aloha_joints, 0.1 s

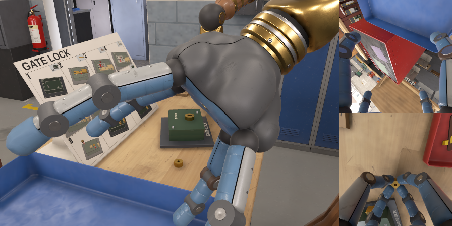R joints 68 48 -124 100 40 -73 -77, 486 -231 886, 0 0 -100, -64 77 1, 17, tips 0 -18 178, 18 0 178, 0 18 178, -18 0 177. L joints 14 -14 10 121 0 -57 15, 586 481 1091, 69 32 -64, -49 -45 -75, 195, tips 0 110 179, 110 0 179, 0 -110 179, -110 0 179. Torso joints 660. Base. Camera 517 700 1274, 10 -90 -42, -99 -10 -2
[0.237, -0.243, 0.175, 2.104, 0.004, -0.992, 0.254, 1.00, 0.000, 0.110, 0.179, 0.110, 0.000, 0.179, 0.000, -0.110, 0.179, -0.110, 0.000, 0.179, 1.192, 0.836, -2.160, 1.742, 0.704, -1.271, -1.342, 0.09, 0.000, -0.018, 0.178, 0.018, 0.000, 0.178, 0.000, 0.018, 0.178, -0.018, 0.000, 0.177, 0.660, 0.000, 0.000, 0.000]

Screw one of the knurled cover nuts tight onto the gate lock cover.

[0.237, -0.241, 0.175, 2.104, 0.005, -0.994, 0.253, 1.00, 0.000, 0.110, 0.179, 0.110, 0.000, 0.179, 0.000, -0.110, 0.179, -0.110, 0.000, 0.179, 1.092, 0.918, -2.154, 1.791, 0.771, -1.270, -1.548, 0.01, 0.000, -0.012, 0.175, 0.008, 0.000, 0.173, 0.000, 0.008, 0.173, -0.009, 0.000, 0.172, 0.659, 0.000, 0.000, 0.000]
